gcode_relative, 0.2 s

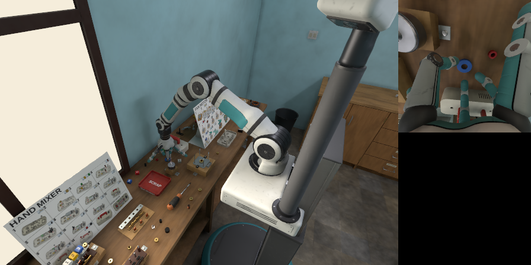R 649 -58 34, 0 0 -100, 69 -72 0, 47, tips 0 -31 147, 113 -37 129, 18 26 147, -19 25 147, -113 -37 129. Base. Camera -12 688 958, 40 -69 -60, -86 -51 2

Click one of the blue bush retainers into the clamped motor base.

G91 G1 X0.1 Y-0.5 Z-10.3
